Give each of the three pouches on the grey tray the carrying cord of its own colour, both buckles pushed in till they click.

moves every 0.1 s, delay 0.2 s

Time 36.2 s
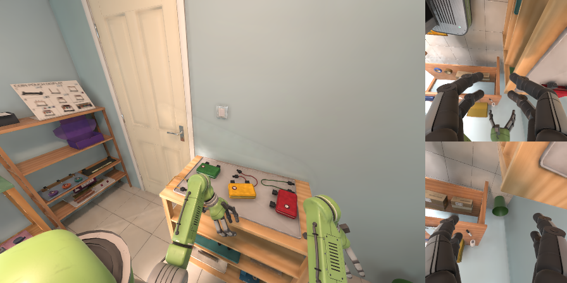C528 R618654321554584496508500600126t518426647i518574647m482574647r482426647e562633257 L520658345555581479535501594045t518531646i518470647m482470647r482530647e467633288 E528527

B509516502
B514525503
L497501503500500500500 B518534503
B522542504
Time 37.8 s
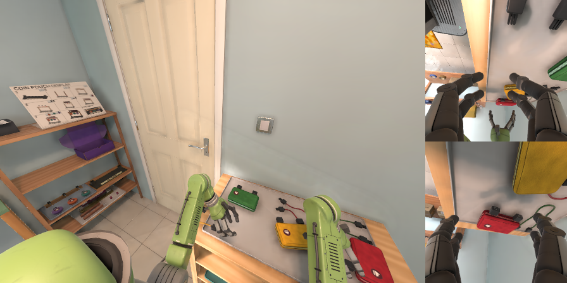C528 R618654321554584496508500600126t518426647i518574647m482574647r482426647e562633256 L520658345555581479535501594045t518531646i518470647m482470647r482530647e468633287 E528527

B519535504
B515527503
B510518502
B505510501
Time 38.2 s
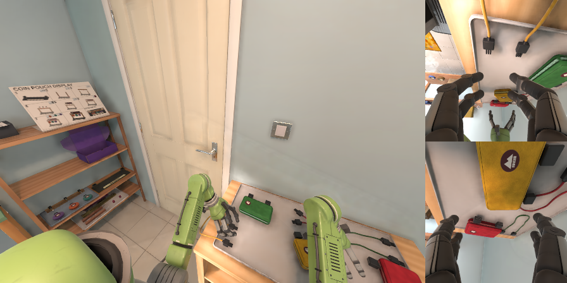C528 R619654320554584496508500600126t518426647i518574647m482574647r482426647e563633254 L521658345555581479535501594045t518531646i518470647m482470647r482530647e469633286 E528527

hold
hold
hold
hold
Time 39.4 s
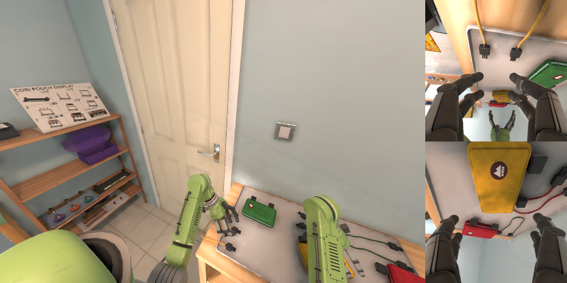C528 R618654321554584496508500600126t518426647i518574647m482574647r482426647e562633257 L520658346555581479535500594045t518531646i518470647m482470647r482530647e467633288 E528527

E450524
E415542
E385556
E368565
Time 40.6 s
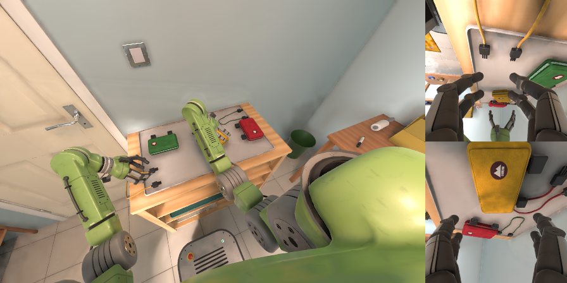C552 R504645383538584539429500570126t518426647i518574647m482574647r482426647e516624299 L422648324552581528451500587045t518531646i518470647m482470647r482530647e432624247 E478552

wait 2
R499506499 L507506492501503500500
R497512499500501500500 L513514485501507499500
R497515499 L516518481501509499500e510505488
R497513500500501500500 L514516483500508499500e509503490
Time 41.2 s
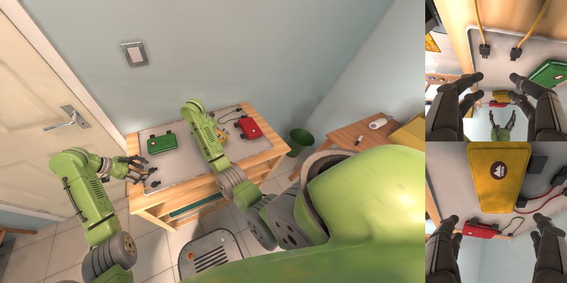C552 R503647383538584539429500570126t518426647i518574647m482574647r482426647e516625298 L424650322552581528453500588045t518531646i518470647m482470647r482530647e433625244 E478552

R498509500 L510510489500505500500e506502494
L504504495e502501499
Le500499501
hold
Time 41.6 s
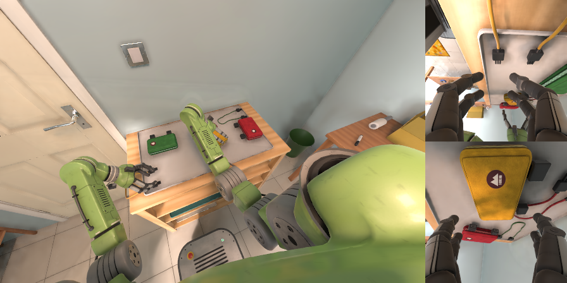C552 R502652384539584538430500571126t518426647i518574647m482574647r482426647e516626298 L428656317555580523462500592045t518531646i518470647m482470647r482530647e436626241 E478552

hold
R501505499t500503500i500497500m500497500r500503500
R501512499t500503501i500495502m500495502r500505502
R501520499t500512504i500482505m500482505r500518505
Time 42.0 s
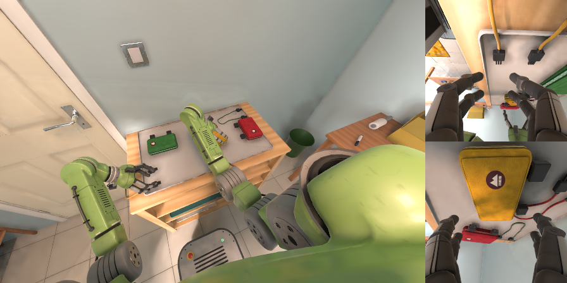C552 R502652384539584538430500571126t518426647i518574647m482574647r482426647e516626298 L428656317555580523462500592045t518531646i518470647m482470647r482530647e436626241 E478552

R501524499t500502500i500499500m500499500r500501500
R501526499t500507501i500489502m500489502r500511502
R501524499t500495498i500507497m500507497r500493497
R500518499t500501500i500498500m500498500r500502500
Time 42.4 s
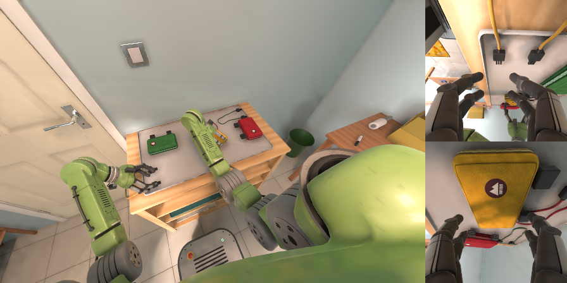C552 R502661384539584538430500571114t518434649i518564649m482564649r482436649e517629296 L428656317555580523462500592045t518531646i518470647m482470647r482530647e436626241 E478552

R500512499t500496498i500507497m500507497r500493497
R500506499
hold
hold
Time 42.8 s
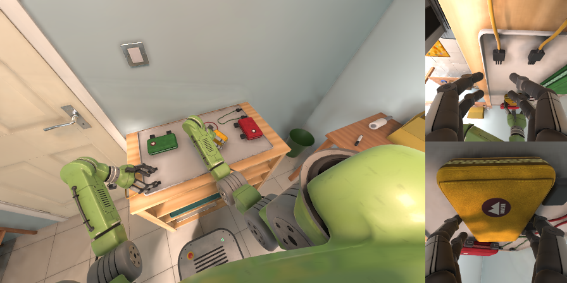C552 R502668384539584538430500571117t518432647i518566648m482566648r482434648e518631295 L428656317555580523462500592045t518531646i518470647m482470647r482530647e436626241 E478552

hold
Rt500508500i500495500m500495500r500505500
Rt500514500i500489500m500489500r500511500
Ri500488500m500488500r500512500
Rt500507500i500489500m500489500r500511500
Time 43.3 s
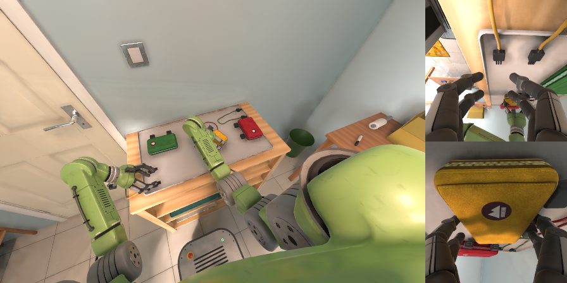C552 R502668384539584538430500571115t518435647i518566647m482566647r482434647e518631295 L428656317555580523462500592045t518531646i518470647m482470647r482530647e436626241 E478552

Rt500493500i500501500m500488500r500512500
Rm500488500r500512500
Rt500499501i500495501m500498501r500502501
Rt500507501i500486501m500490501r500510501
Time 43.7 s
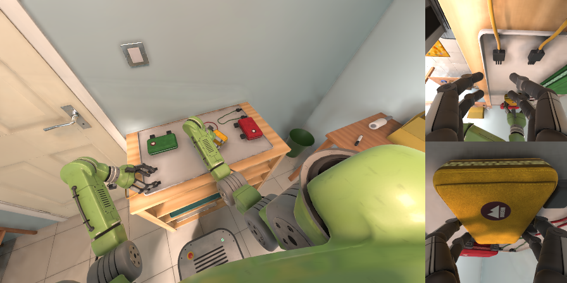C552 R502668383539584538430500571106t518438647i518561646m482555646r482445647e518631295 L428656317555580523462500592045t518531646i518470647m482470647r482530647e436626241 E478552

Rt500513502i500479501m500483501r500517501
Rt500512501i500480501m500482500r500520500
hold
hold
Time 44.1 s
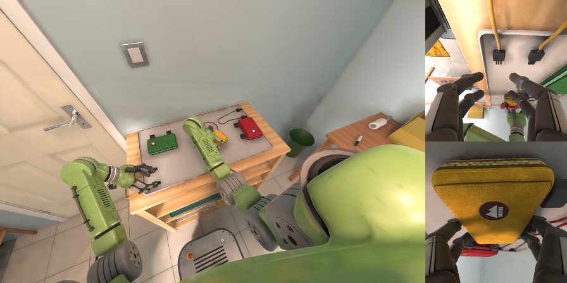C552 R502668384539584538430500571098t518442648i518555647m482551647r482446647e518631295 L428656317555580523462500592045t518531646i518470647m482470647r482530647e436626241 E478552

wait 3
Rr500517500
hold
R501496500
R501491499
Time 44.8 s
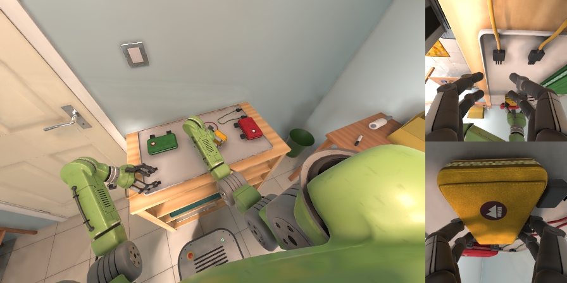C552 R502668384539584538430500571090t518445648i518551648m482548647r482450647e518631295 L428656317555580523462500592045t518531646i518470647m482470647r482530647e436626241 E478552

R496485495501497500500
R488481489501490500500i500489500
R480483483500484500500
R477489479500481500500
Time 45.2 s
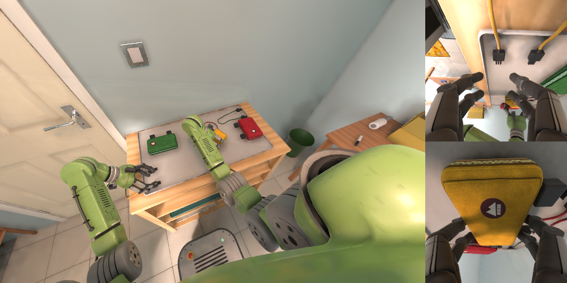C552 R500663382536584541426500567087t518446648i518549648m482547647r482451647e518631293 L428656316555580523462500592045t518531646i518470647m482470647r482530647e436626241 E478552

R476496478500480500500
R476499478500480500500
R476500479500480500500
R475500479500480500500
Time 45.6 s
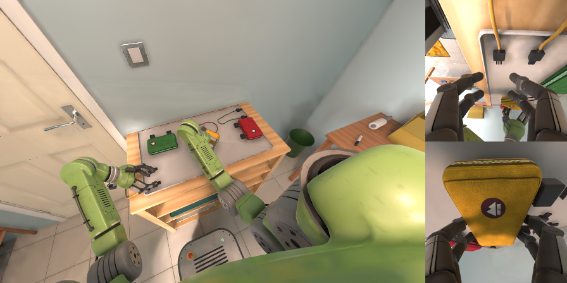C552 R490660374524584549410500544085t518447648i518549648m482546647r482451648e519634286 L428656317555580523462500592045t518531646i518470647m482470647r482530647e436626241 E478552

R475499478500480500500
R475499478500480500500m500490500e505508486
R476499478500479500500e505507488
R476500478499479500500e506506490
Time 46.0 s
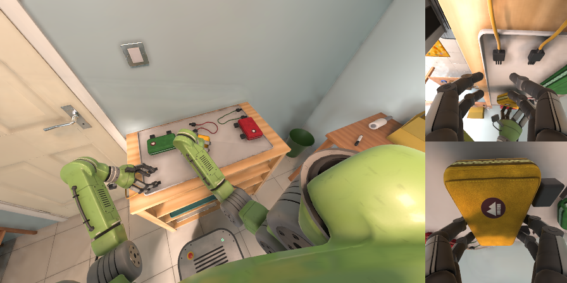C552 R478660365509583554401500516085t518448648i518548648m482546647r482452648e522636279 L428656317555580523462500592045t518531646i518470647m482470647r482530647e436626241 E478552

R475499478499480501500e505503491
R476499478500480500500e505503492
R476501478500480500500i500492500e505503492
R476503478500480500500e504505493 Le500499501
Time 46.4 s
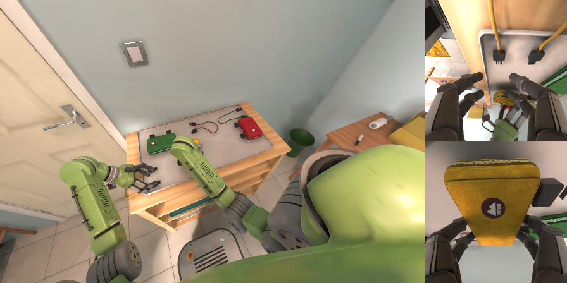C552 R467660357493584554401500487084t518448648i518548648m482545647r482452648e524638274 L428655317555580523462500592045t518531646i518470647m482470647r482530647e436626241 E478552

R479509481499482501500
R486515487500488501500
R493516492500493501500
R498512496500497500500
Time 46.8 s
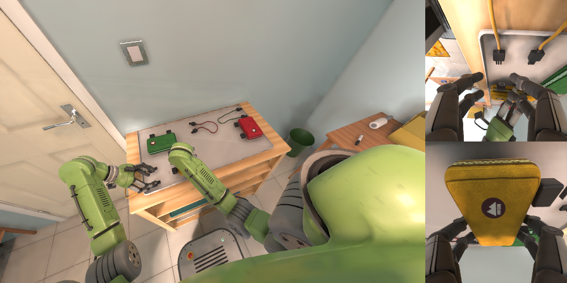C552 R458663350480584551407500464084t518448648i518548648m482545647r482452648e526639272 L428655317555580523462500592045t518531646i518470647m482470647r482530647e436625241 E478552

R500506499
hold
hold
hold
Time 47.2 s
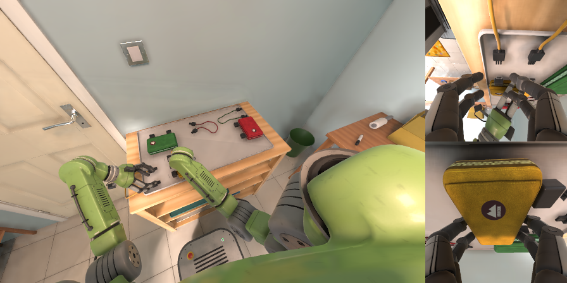C552 R457667349479584550408500461083t518448648i518547648m482545648r482453648e526640271 L428655317555580523462500592045t518531646i518470647m482470647r482530647e436625241 E478552

Rt500501500i500496500m500495500r500507500
Rt500499500i500500501m500501500r500499500
R501499499i500501500
Rt500498500i500502500m500502500r500498500
Rt500497500i500502500m500503500r500498500
Rt500497500i500502500m500504500r500497500
Rt500493499i500509499m500513499r500491499
Rt500487499i500515499m500519499r500486499
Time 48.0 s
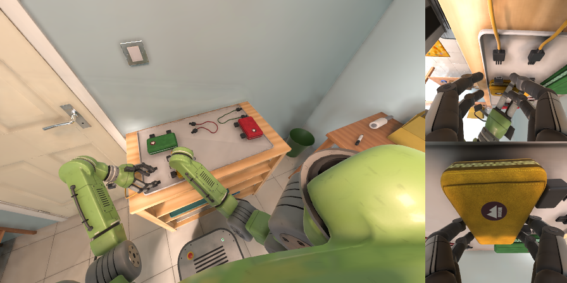C552 R457667349479584550408500461090t518445648i518551648m482548648r482449648e526640271 L428655317555580523462500592045t518531646i518470647m482470647r482530647e436625241 E478552

Ri500516499m500518499r500484499
R501498500t500491499i500511499
R501493500
R501487499
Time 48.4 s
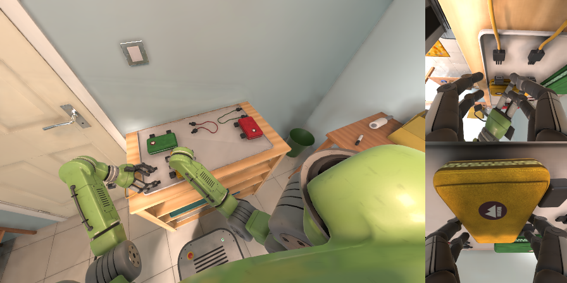C552 R457666349479584550408500461119t518432647i518567647m482567647r482433647e526640271 L428655317555580523462500592045t518531646i518470647m482470647r482530647e436625241 E478552

R501479499t500501500i500501500
R501475499
R500477500
R500482499
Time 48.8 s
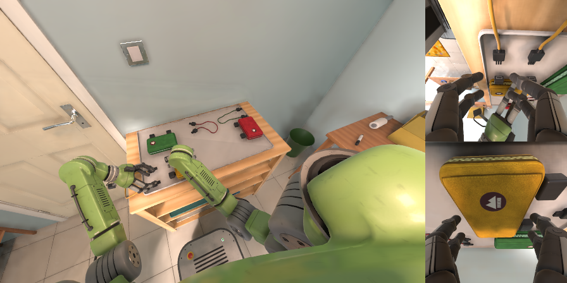C552 R457660349479584550408500461122t518431647i518568647m482568647r482431647e525638272 L428655317555580523462500592045t518531646i518470647m482470647r482530647e436625241 E478552

R501489500
hold
hold
hold
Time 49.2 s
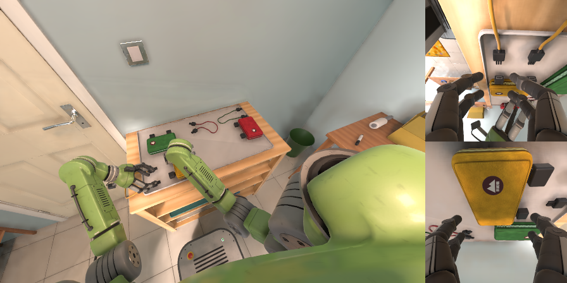C552 R458654349479584550408500461121t518432647i518569647m482568647r482431647e523637273 L428655317555580523462500592045t518531646i518470647m482470647r482530647e436625241 E478552

L501506501t500496500i500505500m500505500r500495500
L500513502500499500500
L500520503500498500500t500496500
L500523503500497500500t500495499i500507498m500507498r500493498
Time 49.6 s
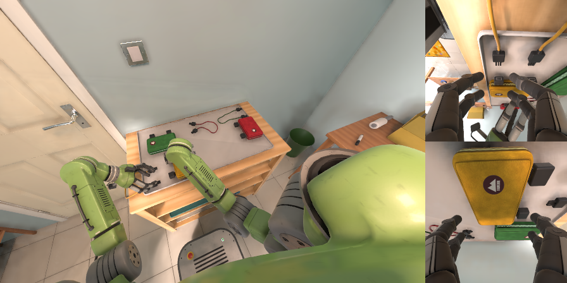C552 R457654349479584550408500461121t518432647i518569647m482568647r482431647e523637273 L428658317555580523461500592039t518528646i518473647m482473647r482527647e436627242 E478552

L500523503t500499500i500501500m500501500r500499500
L501520501i500499500r500501500
L501514500t500501501
L501509499
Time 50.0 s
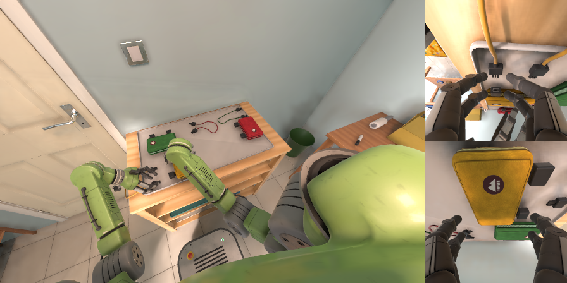C552 R458654349479584550408500461121t518432647i518569647m482568647r482431647e523637273 L428668319555580524459501591034t518525646i518476646m482476646r482525646e436632241 E478552

Lm500499500
L501501499
hold
hold
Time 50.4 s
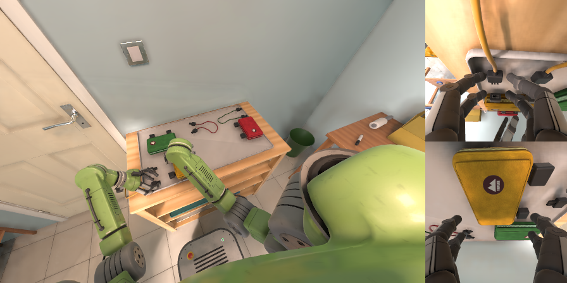C552 R457654349479584550408500461121t518432647i518569647m482568647r482431647e523637273 L428669319555580525459500591035t518526647i518475646m482475647r482525646e436633241 E478552

Lt500494500i500505500m500506500r500495500
Lt500488500i500510500m500511500r500489500
Lt500487500i500511500m500512500r500489500
L501501499t500491499i500512500m500510500r500489500
Lt500500499i500500499m500505500r500495500
Lt500497499i500503499m500501500r500498500
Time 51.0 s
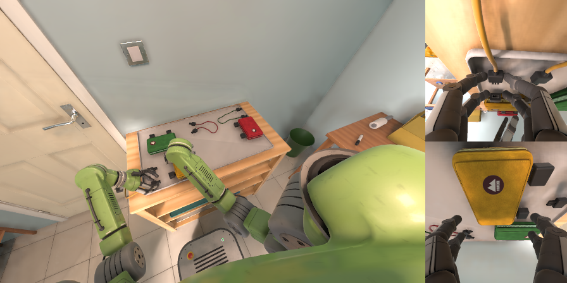C552 R457654349479584550408500461121t518432647i518569647m482568647r482431647e523637273 L427669319555580525459500591024t518518648i518478647m482485647r482516646e436633241 E478552

Lt500486495i500516494m500512494r500489495
Lt500476490i500530487m500525486r500476487
Lt500470485i500540479m500532479r500468480
Lt500473486m500526484r500474484
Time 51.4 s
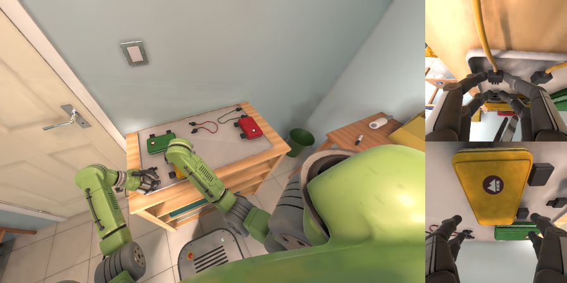C552 R457654349479584550408500461121t518432647i518569647m482568647r482431647e523637273 L427669319555580524459500591023t518517647i518478647m482493644r482508644e436633241 E478552

hold
Li500539480m500524485r500476485
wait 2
R501500499500497500500t500505500i500495500m500495500r500505500 L501498500
R503500500501493500500 L501494500
R505500501501487501500 L502487500t501476488i500537482m500522487r500478487
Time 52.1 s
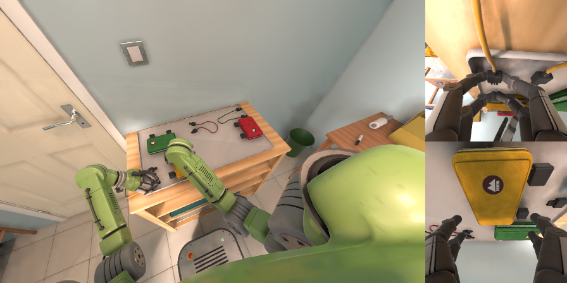C552 R457654349478584550408500460119t518433647i518568647m482567647r482432647e524637273 L428669319555580524459501591021t518515647i518478647m482496643r482506643e436633241 E478552

R507500501501482501500t500502500i500496500m500496500r500504500 L504481501t501482492i500529488m500514493r500486493
R509501502501480501500t500502500i500496500m500496500r500504500 L510483505501501500500t500487495i500522492m500507497r500493497
R509501502501480501500t500502500 L515490509500502500500
R508501502501480501500t500503500 L515500509500502500500r500492496
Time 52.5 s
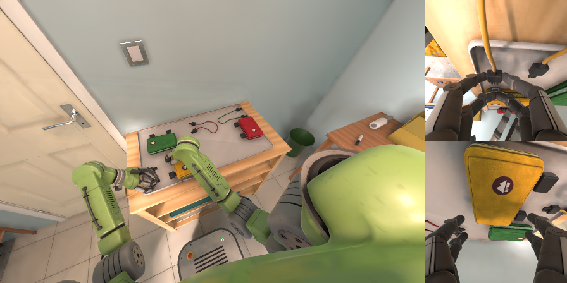C552 R459655349467583545420500440108t518437647i518562647m482561647r482439647e528638272 L429663320555580525459500591022t519516647i518478647m482495643r482506643e436630242 E478552

R508501502501480501500t500504501i500493501m500493501r500507501 L511506506m500508496
R508501502501480502500t501500500i500499500m500499500r500501500 L506508502
R508501502501480502500t500502500i500495500m500495500r500505500 L503504501
R508500502501479501500t500499499i500503499m500503499r500497499 L502502499
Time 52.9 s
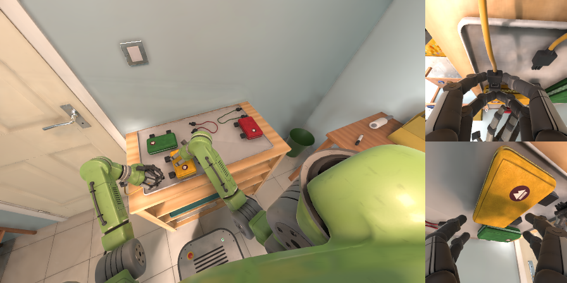C552 R462655350454582534440500420100t518441647i518557647m482557647r482443647e531639272 L434665323555580523461500592022t518516647i518478647m482495643r482506644e437631243 E478552

R508500502501479501500 L501500499
R508501502501480502500
R508501502501480502500
R509501502501480501500
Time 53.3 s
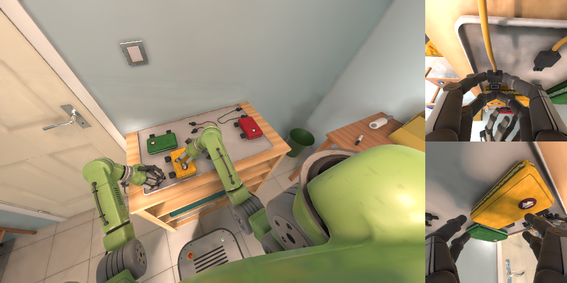C552 R465656351444580520466500406103t518440646i518559646m482559647r482441646e532638276 L434665323555580524461500592022t518516647i518478647m482495643r482506644e437632243 E478552

R509501502500480501500
R509501502500480501500
R508500502500480502500
R508501502500480502500
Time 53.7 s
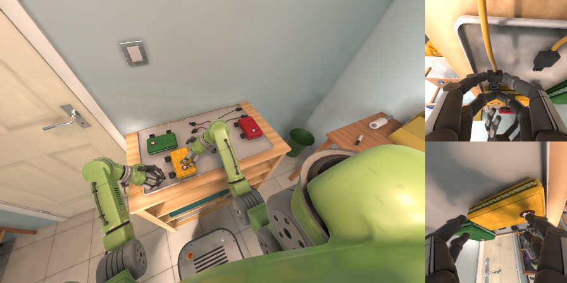C552 R468656351438579501498500400104t518440646i518560646m482559646r482441646e531636282 L434665323555580524461500592022t518516647i518478647m482495643r482506644e437632242 E478552

R509501502500480501500
R509501503500480501500
R508500502499481501500
R506500501499485501500
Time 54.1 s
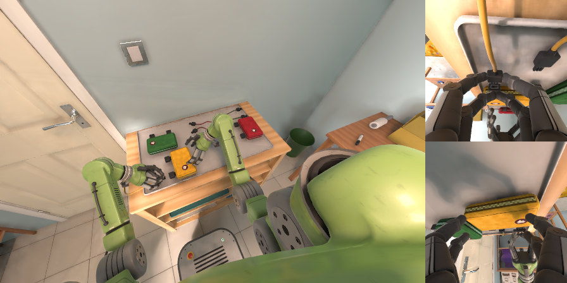C552 R471657352438577485523500403104t518440646i518560646m482559646r482441646e531633291 L434665323555580524461500592022t518516647i518478647m482495643r482506644e437632242 E478552

R504500501500489501500
hold
hold
hold
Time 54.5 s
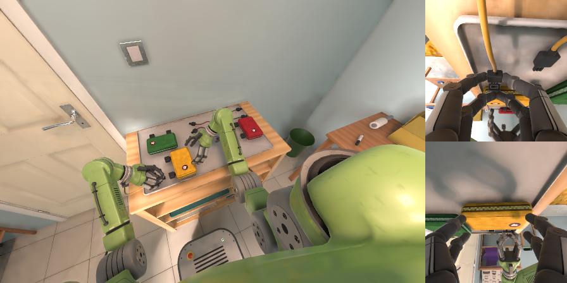C552 R473657352441576475539500408104t518440646i518560646m482559646r482441646e530630296 L434665323555580524461500592022t518516647i518478647m482495643r482506644e437632242 E478552

hold
R501499499
R501500499 L501500500
R500503498 L502499500
R499507498 L504499500
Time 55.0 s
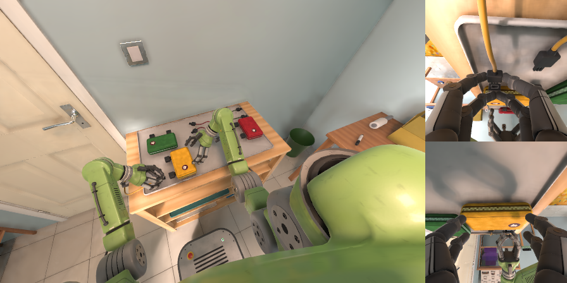C552 R473657352441576475539500408104t518440646i518560646m482559646r482441646e530630296 L434666323555580524461500592022t518516647i518478647m482495643r482506644e437632242 E478552

R498510497 L506499501
R497510497 L507500502
R496509497 L507500502
R497507497 L508499502
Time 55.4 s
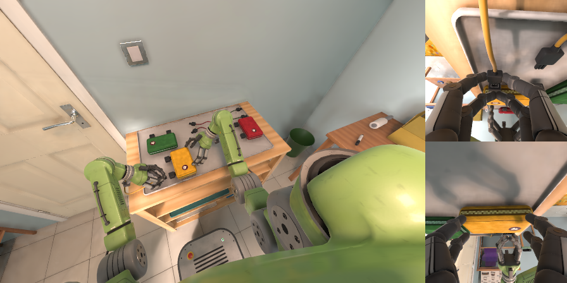C552 R472661352441576475539500408104t518440646i518560646m482559646r482441646e530631295 L436665323555580524461500592022t518516647i518478647m482495643r482506644e437632242 E478552

R498504498 L508499502
R499502498 L508500502
L508500502
L506500502
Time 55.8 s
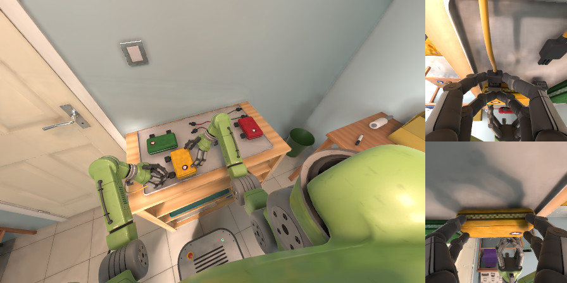C552 R471663351441577475539500408104t518440646i518560646m482559646r482441646e530632294 L439666325555580524461500592022t518516647i518478647m482495643r482506644e438632242 E478552

R500499499500500500500 L505499502t500485494i500524491m500510495r500490495
Lt500482492i500528489m500513493r500486493
Lt500480491i500531487m500517491r500483491
Rt500501500i500499501 Lt500477489i500534484m500520488r500480488
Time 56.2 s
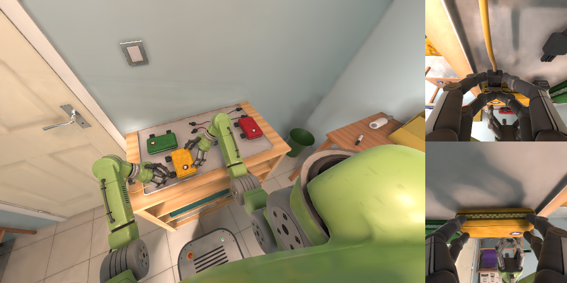C552 R472663351441577475540500408104t518440646i518560646m482559646r482441646e530632295 L441666325555580523461500592022t518516647i518478647m482495643r482506644e439632243 E478552

Lt500475487i500537481m500523486r500477486
Lt500473486i500540479m500525484r500474484
L503500500501500499500
R498499498 L504500500501500497500
R497499497 L506500501501500496500
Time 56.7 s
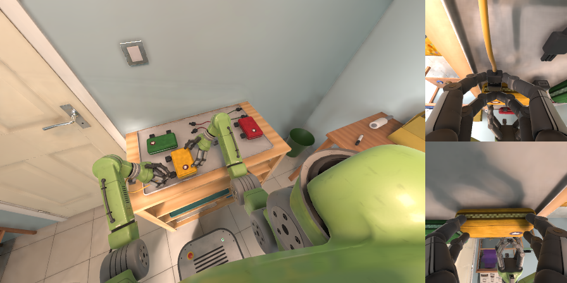C552 R472663351441577475540500408104t518440646i518560647m482559646r482441646e530632295 L441666325555580523461500592021t518515647i518478647m482496643r482506643e439632243 E478552

R495499497t500501501 L508500502501500497500
R495500496499502501500 L509500503501500498500
R494500496499503501500 L511500503
R493500495 L511500504
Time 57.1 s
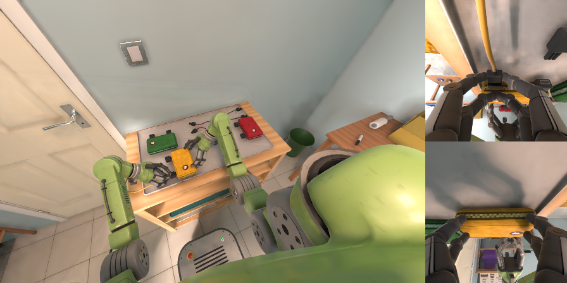C552 R471663351442577475540500408104t519441647i518561646m482559646r482441646e529632295 L442666326557578524461500592021t519515647i518478646m482496643r482506643e439633243 E478552

Ri500497501 L512500504
R493501495
Rt499500500i500496501
L508499502
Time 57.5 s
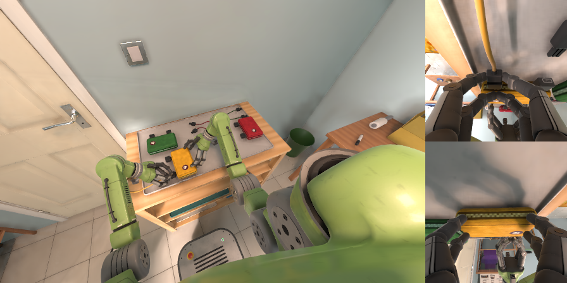C552 R471663351442578475540500408105t519441647i518561646m482559646r482441646e529632295 L444666327557579524461500592021t519515646i518478646m482496643r482506643e439633243 E478552

Ri500496502
Ri500496502
R494500495i500495502 L506499502
R495500496499503502500i500495502 L504498502
R497501496 L502498501
R499501497499502502500i500495502 L499498499
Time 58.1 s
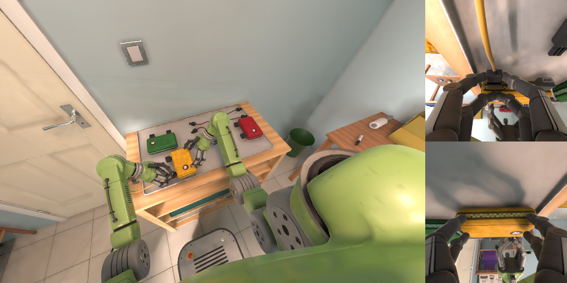C552 R471663351442578475540500408105t519440647i518561646m482559646r482441646e529632295 L444666326557579524461500592021t519515646i518478646m482496643r482506643e439633243 E478552

R500500498 L497499497
R501500499500501501500 L496499497
Ri500496501 L496499497t500475488i500536483m500522487r500478487
Ri500500499 Lt500479490i500532486m500517490r500482490
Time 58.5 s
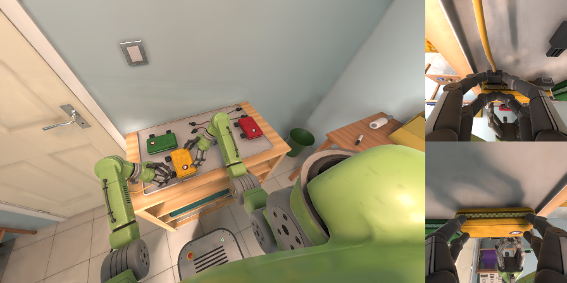C552 R471663351441577474540500408101t518441647i518557648m482559646r482441646e529632295 L443666326558577524461501592021t519515647i518478646m482496643r482506643e439633242 E478552

Rt501500500i500503499 L499499499t500484494i500523492m500510496r500490496
Lt500486494i500521493m500507496r500492496
Lr500492496
Lt500492497i500511497m500504498r500496498
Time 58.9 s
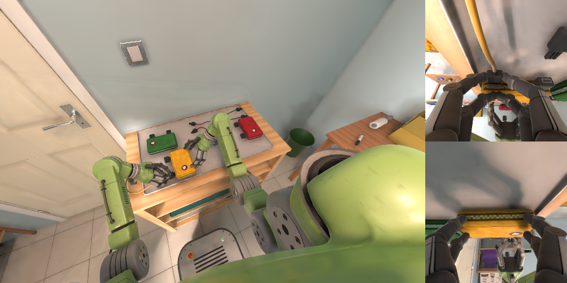C552 R471663351441577475539500408101t518441647i518558647m482559646r482441646e529632295 L442665326558577524461500592022t519516647i518478647m482495643r482506644e438633243 E478552

L500499499t500499500i500501500m500501500r500499500
Lt500501500i500499500m500499500r500501500
Lt500501500i500499500r500501500
Lt500502500i500499500m500499500r500502500
Lt500502500i500498500m500498500r500502500
L500496499t500508499i500492499m500486502r500513501
L500491499500500501500t500510499i500490499m500481502r500517502
L500485499500500502500t500508499i500493499m500483502r500516502
